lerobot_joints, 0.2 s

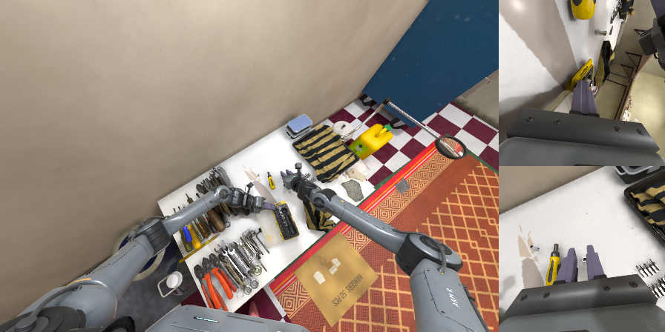R joints 44 38 -89 83 -4 -25 -108, 570 -131 63, 63 33 -71, 46 -89 0, 21. L joints 22 16 -56 66 -42 7 -84, 390 -84 35, 2 -88 -48, 1 -48 88, 0. Torso joints 139. Base. Camera 220 9 880, 41 6 -91, 14 -99 0
{"right_j1.pos": 44.4, "right_j2.pos": 38.0, "right_j3.pos": -88.8, "right_j4.pos": 82.6, "right_j5.pos": -4.0, "right_j6.pos": -25.4, "right_j7.pos": -107.8, "right_grip.pos": 22, "left_j1.pos": 22.0, "left_j2.pos": 16.3, "left_j3.pos": -56.2, "left_j4.pos": 65.7, "left_j5.pos": -42.5, "left_j6.pos": 7.3, "left_j7.pos": -84.4, "left_grip.pos": 0, "t1.pos": 138.9, "forward.pos": 0.0, "left.pos": 0.0, "turn_left.pos": 0.0}

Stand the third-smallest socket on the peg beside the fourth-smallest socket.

{"right_j1.pos": 43.3, "right_j2.pos": 36.0, "right_j3.pos": -89.5, "right_j4.pos": 78.6, "right_j5.pos": -2.2, "right_j6.pos": -23.6, "right_j7.pos": -108.7, "right_grip.pos": 22, "left_j1.pos": 21.7, "left_j2.pos": 16.4, "left_j3.pos": -56.6, "left_j4.pos": 65.5, "left_j5.pos": -42.1, "left_j6.pos": 6.4, "left_j7.pos": -84.7, "left_grip.pos": 0, "t1.pos": 138.4, "forward.pos": 0.1, "left.pos": 0.0, "turn_left.pos": 0.0}
